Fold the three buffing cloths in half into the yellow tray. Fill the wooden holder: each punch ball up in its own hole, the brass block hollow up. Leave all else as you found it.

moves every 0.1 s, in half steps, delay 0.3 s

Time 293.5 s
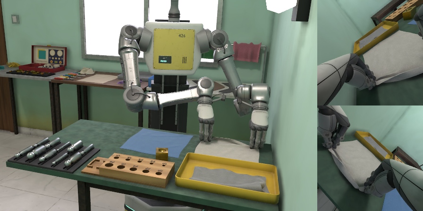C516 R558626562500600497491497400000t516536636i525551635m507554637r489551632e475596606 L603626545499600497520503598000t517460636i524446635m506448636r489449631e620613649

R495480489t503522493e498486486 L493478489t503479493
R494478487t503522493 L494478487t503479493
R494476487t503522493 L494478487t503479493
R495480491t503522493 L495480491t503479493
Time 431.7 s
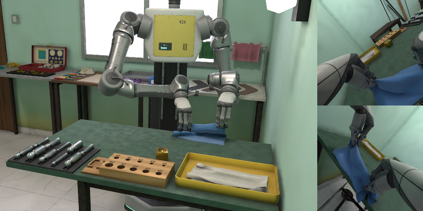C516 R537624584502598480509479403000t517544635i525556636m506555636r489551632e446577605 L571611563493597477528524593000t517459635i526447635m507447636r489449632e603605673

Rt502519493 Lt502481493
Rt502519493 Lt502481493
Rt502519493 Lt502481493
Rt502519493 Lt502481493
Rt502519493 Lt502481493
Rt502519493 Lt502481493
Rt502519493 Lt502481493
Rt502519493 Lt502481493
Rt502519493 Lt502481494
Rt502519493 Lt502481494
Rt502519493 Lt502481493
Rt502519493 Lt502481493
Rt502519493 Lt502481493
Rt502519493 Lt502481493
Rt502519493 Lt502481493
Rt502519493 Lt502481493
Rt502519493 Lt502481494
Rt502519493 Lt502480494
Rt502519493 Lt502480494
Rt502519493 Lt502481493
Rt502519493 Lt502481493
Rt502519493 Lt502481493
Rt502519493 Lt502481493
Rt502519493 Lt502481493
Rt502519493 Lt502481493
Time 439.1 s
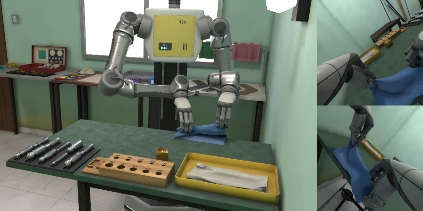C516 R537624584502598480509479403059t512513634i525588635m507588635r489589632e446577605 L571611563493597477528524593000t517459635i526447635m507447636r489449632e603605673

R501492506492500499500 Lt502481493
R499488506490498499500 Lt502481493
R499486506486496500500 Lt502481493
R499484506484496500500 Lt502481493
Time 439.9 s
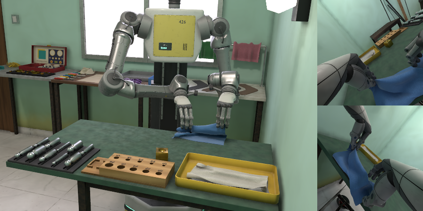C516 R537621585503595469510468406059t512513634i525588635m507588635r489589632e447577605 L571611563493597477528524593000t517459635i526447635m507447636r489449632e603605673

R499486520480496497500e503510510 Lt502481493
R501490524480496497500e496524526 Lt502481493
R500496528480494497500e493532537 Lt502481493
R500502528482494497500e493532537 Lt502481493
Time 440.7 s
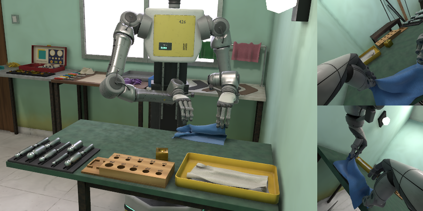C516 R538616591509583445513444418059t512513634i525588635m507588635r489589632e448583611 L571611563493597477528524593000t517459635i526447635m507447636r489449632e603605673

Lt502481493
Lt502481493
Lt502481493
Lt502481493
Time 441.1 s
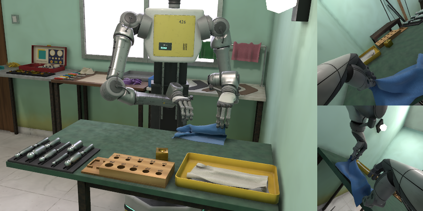C516 R538617595511578438514437423059t512513634i525588635m507588635r489589632e447587616 L571611563493597477528524593000t517459635i526447635m507447636r489449632e603605673

Lt502481493
Lt502481493
Lt502481494
Lt502481494
Lt502481494
Lt502481493
Lt502481493
Lt502481493
Lt502481493
Lt502481493
Lt502481493
Lt502481494
Lt502481494
Lt502481494
Lt502481493
Lt502481493
Lt502481493
Lt502481493
Lt502481493
Lt502481494
Lt502481494
Lt502481494
Lt502481493
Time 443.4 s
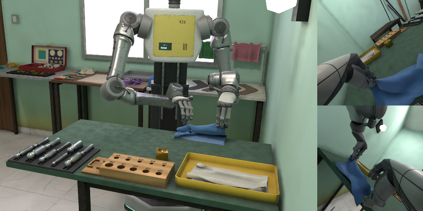C516 R538617595511578438514437423059t512513634i525588635m507588635r489589632e447587617 L571611563493597477528524593000t517459635i526447635m507447636r489449632e603605673

Lt502481493
Lt502481493
Lt502481493
Lt502481493
Lt502481493
Lt502481494
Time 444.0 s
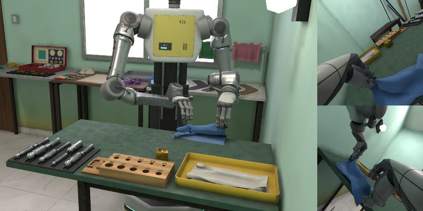C516 R538617595511578438514437423059t512513634i525588635m507588635r489589632e447587617 L571611563493597477528524593000t517459635i526447635m507447636r489449632e603605673

Lt502481494
Lt502481494
Lt502481493
Lt502481493
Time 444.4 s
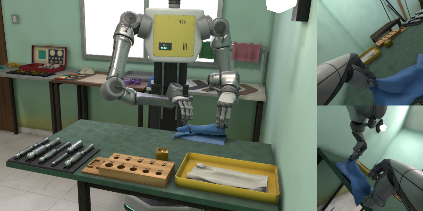C516 R538617595511578438514437423059t512513634i525588635m507588635r489589632e447587617 L571611563493597477528524593000t517459635i526447635m507447636r489449632e603605673

Lt502481493
Lt502481493
Lt502481493
Lt502481494
Lt502481494
Lt502481494
Lt502481493
Lt502481493
Lt502481493
Lt502481493
Lt502481493
Lt502481494
Lt502481494
Lt502481494
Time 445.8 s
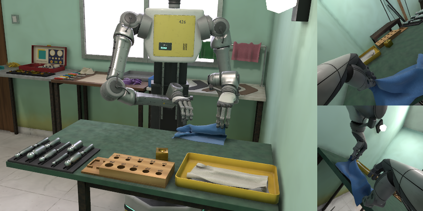C516 R538617595511578438514437423059t512513634i525588635m507588635r489589632e447587617 L571611563493597477528524593000t517459635i526447635m507447636r489449632e603605673

Lt502481493
Lt502481493
Lt502481493
Lt502481493
Lt502481493
Lt502481494
Lt502481494
Lt502481494
Lt502481493
Lt502481493
Lt502481493
Lt502481493
Lt502481493
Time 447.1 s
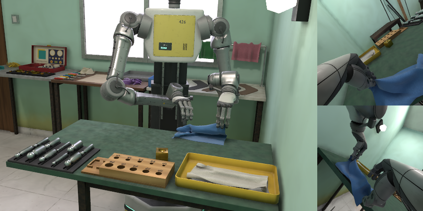C516 R538617595511578438514437423059t512513634i525588635m507588635r489589632e447587617 L571611563493597477528524593000t517459635i526447635m507447636r489449632e603605673

Lt502481493
Lt502481494
R501502504498500500500 Lt502481494
R505506507496498497500e498512516 Lt502481494
R509514511492498497500e498522532 Lt502481493
R510520514490498499500e498528542 Lt502481493
R510526512488498498500e500528544 Lt502481493
R509532507488498498500e501522535 Lt502481493
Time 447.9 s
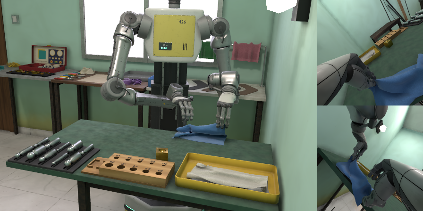C516 R539618595511577437514436424059t512513634i525588635m507588635r489589632e447588618 L571611563493597477528524593000t517459635i526447635m507447636r489449632e603605673

R508536503490496497500 Lt502481493
R504536501490496497500 Lt502481494
R501534496492496497500 Lt502481494
R497530492494496499500 Lt502481494
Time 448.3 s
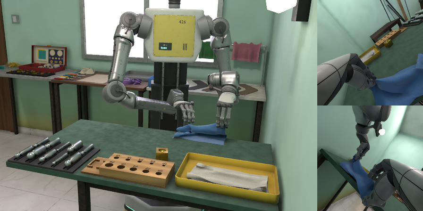C516 R541623597513572432514431429059t512513634i525588635m507588635r489589632e448594626 L571611563493597477528524593000t517459635i526447635m507447636r489449632e603605673

R494522485496496499500 Lt502481493
R493514479 Lt502481493
R495508481 Lt502481493
R496504487e498492488 Lt502481493
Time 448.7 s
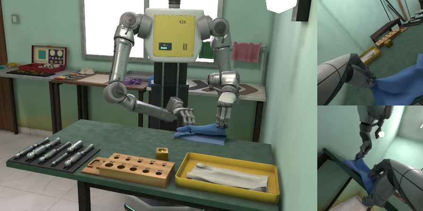C516 R542630596516568428515426434059t512513634i525588635m507588635r489589632e448594628 L571611563493597477528524593000t517459635i526447635m507447636r489449632e603605673

R497500494 Lt502481493
Lt502481493
Lt502481494
Lt502481494
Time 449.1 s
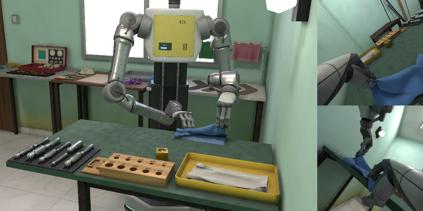C516 R541633592517567428515426435059t512513634i525588635m507588635r489589632e447593626 L571611563493597477528524593000t517459635i526447635m507447636r489449632e603605673

Lt502481494
Lt502481493
Lt502481493
Lt502481493
Lt502481493
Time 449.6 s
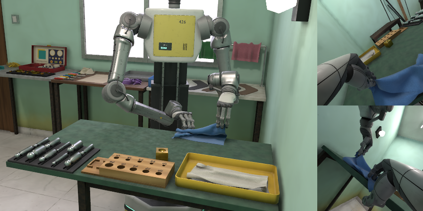C516 R541632591517567428515426435059t512513634i525588635m507588635r489589632e447593625 L571611563493597477528524593000t517459635i526447635m507447636r489449632e603605673

Lt502481493
Lt502481493
Lt502481494
Lt502481494
Lt502481494
Lt502481493
Lt502481493
Lt502481493
Lt502481493
Lt502481493
Lt502481493
Lt502481494
Lt502481494
Lt502481494
Lt502481493
Lt502481493
Lt502481493
Lt502481493
Lt502481493
Lt502481493
Lt502481494
Lt502481494
Lt502481494
Lt502481493
Lt502481493
Lt502481493
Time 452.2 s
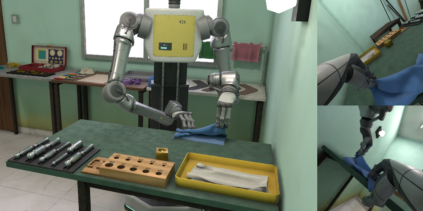C516 R541632591517567428515426435059t512513634i525588635m507588635r489589632e447593625 L571611563493597477528524593000t517459635i526447635m507447636r489449632e603605673

Lt502481493
Lt502481493
Lt502481493
Lt502481494
Lt502481494
Lt502481494
Lt502481493
Lt502481493
Lt502481493
Lt502481493
Lt502481493
Lt502481493
Lt502481494
Lt502481494
Lt502481494
Lt502481493
Lt502481493
Lt502481493
Lt502481493
Lt502481493
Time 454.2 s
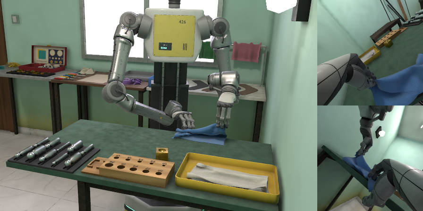C516 R541632591517567428515426435059t512513634i525588635m507588635r489589632e447593625 L571611563493597477528524593000t517459635i526447635m507447636r489449632e603605673

Lt502481493
Lt502481494
Lt502481494
Lt502481494
Lt502481493
Lt502481493
Lt502481493
Lt502481493
Lt502481493
Rt500501500i500499500r500499500 Lt502481493
R500500500494502499500t501505500i500496500m500496500r500496500 Lt502481494
R502502500486506496500t501508500i500492500m500493500r500492500 Lt502481494
R504502499482508496500t502510500i500490500m500490500r500490500 Lt502481494
R505500497480510495500t500501500i500499500m499500500r500495500 Lt502481493
R505498497484508498500t500505500i499497500m500499500r500495500 Lt502481493
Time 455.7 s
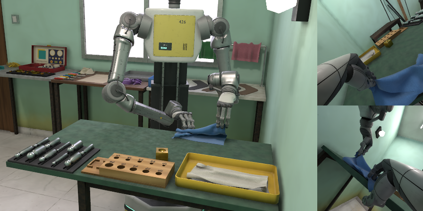C516 R540633591516566427515425435057t513514634i525587636m507588635r489588632e448593626 L571611563493597477528524593000t517459635i526447635m507447636r489449632e603605673

R503496496490506499500t500499500i500497500m500498500r500498500 Lt502481493
R501494496496506499500t501504500i500495500m500495500r500497500e506510517 Lt502481493
R500494498498506500500t501503500m500495500e503512523 Lt502481493
R500494500502504500500i500498500m500499500r500497500e500508516 Lt502481493
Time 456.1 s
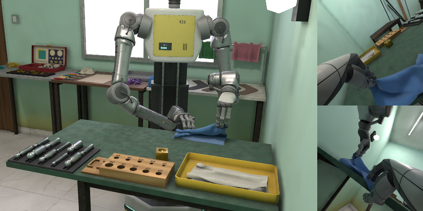C516 R541632590513556418509417445045t514521634i525581636m506582635r489579632e453596629 L571611563493597477528524593000t517459635i526447635m507447636r489449632e603605673

R500492498t500499500i500499500r500499500 Lt502481494
R498494498502500500500t500499500m500500501 Lt502481494
Rt500505499i500497499m500498500r500497500 Lt502481494
R500498502t501511498i499494499m500496499r500496500 Lt502481493
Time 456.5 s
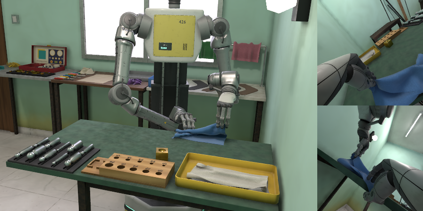C516 R542631589510555417507416446036t514525634i525576636m506577635r489576632e454597632 L571611563493597477528524593000t517459635i526447635m507447636r489449632e603605673

Rt501514497i499492498m500496498r500496500 Lt502481493
Rt500509498i499495499m500497499r500497500 Lt502481493
Rt499502500i500498500r500497500 Lt502481493
Rt499496502i501502501m500500501 Lt502481493
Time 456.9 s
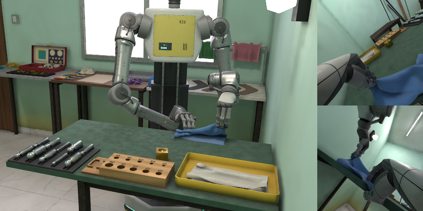C516 R542631589510556418507417445030t515528633i525573635m506576635r489573632e453597632 L571611563493597477528524593000t517459635i526447635m507447636r489449632e603605673

Rm500500501r500498500 Lt502481493
Ri500501501m500499501r500498500 Lt502481493
Rr500497500 Lt502481494
Ri500499500m500498500 Lt502481494
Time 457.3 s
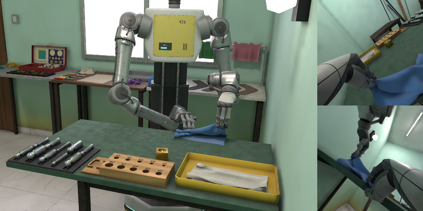C516 R542631589510556418507417445021t516533633i525569635m506573635r489569632e453597632 L571611563493597477528524593000t517459635i526447635m507447636r489449632e603605673

Rr500498500 Lt502481494
Lt502481493
Lt502481493
Lt502481493
Rt500499500 Lt502481493
Lt502481493
Lt502481493
Lt502481494
Lt502481494
Lt502481494
Lt502481493
Lt502481493
Lt502481493
Lt502481493
Lt502481493
Lt502481493
Lt502481494
Lt502481494
Lt502481494
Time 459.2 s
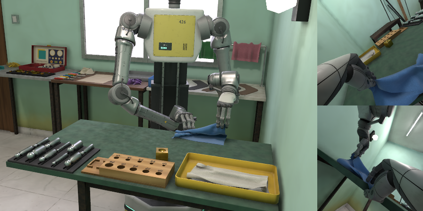C516 R542631589510556418507417445023t515531634i525569635m506571635r489566632e453597632 L571611563493597477528524593000t517459635i526447635m507447636r489449632e603605673

Lt502481493
Lt502481493
Lt502481493
Lt502481493
Lt502481493
Lt502481493
Lt502481493
Lt502481494
Lt502481494
Lt502481494
Lt502481493
Lt502481493
Lt502481493
Lt502481493
Lt502481493
Lt502481493
Lt502481494
Lt502481494
Lt502481494
Lt502481493
Lt502481493
Lt502481493
Lt502481493
Lt502481493
Lt502481493
Lt502481493
Lt502481494
Lt502481494
Lt502481494
Lt502481493
Lt502481493
Lt502481493
Lt502481493
Lt502481493
Lt502481493
Lt502481494
R498498502502500500500t500503500i500498500m500499500 Lt502481494
R497494504506500501500t500508498i499496499m500497499 Lt502481494
R497492504510500501500t501512497i499493499m500496499 Lt502481493
R499488504514500500500t501512497i499493498m500496499r500499500 Lt502481493
R499486504518500503500t500508498 Lt502481493
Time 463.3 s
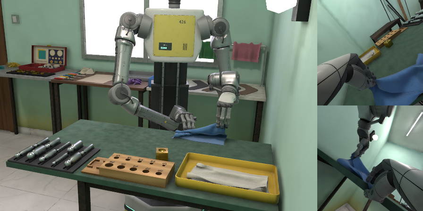C516 R542631589510556418507417445023t515531634i525569635m506571635r489566632e453597632 L571611563493597477528524593000t517459635i526447635m507447636r489449632e603605673

R499484504522500503500t499505499i500497499m500497500r500498500 Lt502481493
R498482502524500503500t499503500i500498500r500498500 Lt502481493
R498480502524500501500t499502500i500498500m500498500r500497500 Lt502481493
R500478500524500501500t499503499i500497499m500498499r500497500e491494491 Lt502481493
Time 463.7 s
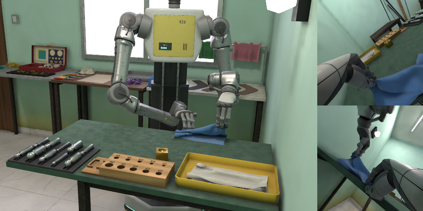C516 R542629590510564424508423437004t518544631i524561633m506567634r489565632e451597632 L571611563493597477528524593000t517459635i526447635m507447636r489449632e603605673

R498478500524500503500t499504498i500496499m500497499r500497500e495494489 Lt502481494
R499478496522500503500t499504499e495494489 Lt502481494
R499478494518500503500t499504499 Lt502481494
R499480494512500502500t499504499 Lt502481493
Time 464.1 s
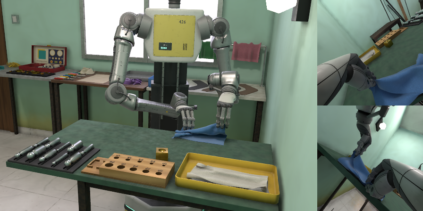C516 R542626590509576436509435424001t518545631i524560633m506564634r489562632e449596631 L571611563493597477528524593000t517459635i526447635m507447636r489449632e603605673

R498488498506500501500t499504499i499496499r500499500 Lt502481493
Rt499504499m500499501 Lt502481493
Rt499504499 Lt502481493
Rt500505498i500495499m500498500r500499500 Lt502481493
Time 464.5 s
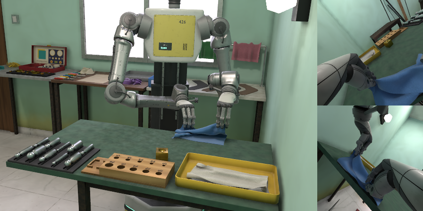C516 R541623589507584447511446416000t518546631i524560634m506562633r489560632e448595629 L571611563493597477528524593000t517459635i526447635m507447636r489449632e603605673

Rt500505498r500498500 Lt502481493
Rt500506498i499494498 Lt502481494
Rt500506498m500499500 Lt502481494
Rt500506498 Lt502481494
Rt500506498m500499500 Lt502481493
Rt500506498r500499500 Lt502481493
Rt500506498 Lt502481493
Rt500506498 Lt502481493
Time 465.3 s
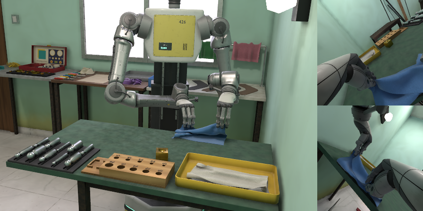C516 R541622589507585447511447416000t518546632i524559634m506559634r489557632e448595629 L571611563493597477528524593000t517459635i526447635m507447636r489449632e603605673

Rt500506498 Lt502481493
Rt500506498 Lt502481493
Rt500506498i499494498m500499500 Lt502481493
Rt500506498 Lt502481494
Rt500506498 Lt502481494
Rt500506498i499493498 Lt502481494
Rt499503499i500496499m500501500r500501500 Lt502481493
Rt499496501i500501500m500504501r500506500 Lt502481493
Rt498491502i500506500m500506501r500509500 Lt502481493
Rt498490502i500507500r500509500 Lt502481493
Rr500505500 Lt502481493
Lt502481493
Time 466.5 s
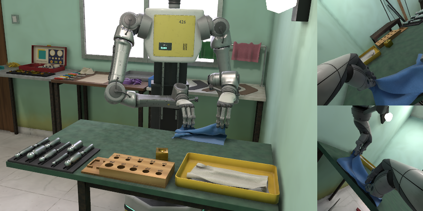C516 R541622589507585447511447416000t518545632i525559635m506560634r489558632e448595629 L571611563493597477528524593000t517459635i526447635m507447636r489449632e603605673

R498498502m500501500 Lt502481493
R496498499 Lt502481494
R492502497498500500500 Lt502481494
R490504497494500499500 Lt502481494
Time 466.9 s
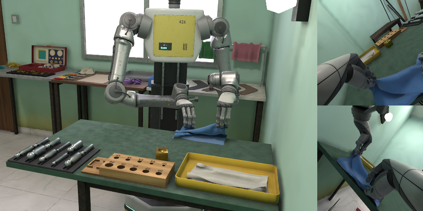C516 R541622589507585447511447416014t516536634i525566635m506565635r489566632e448595629 L571611563493597477528524593000t517459635i526447635m507447636r489449632e603605673

R487506494490500499500 Lt502481493
R485506494490500499500 Lt502481493
R489504494492500499500 Lt502481493
Lt502481493
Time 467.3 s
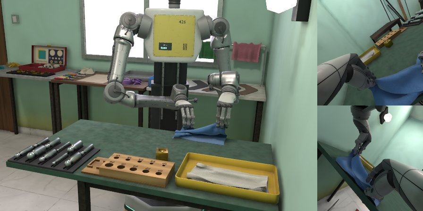C516 R540623588507583445510445417014t516535634i525566635m506566635r489566632e447595629 L571611563493597477528524593000t517459635i526447635m507447636r489449632e603605673

Lt502481493
R500498502 Lt502481493
Lt502481494
Lt502481494
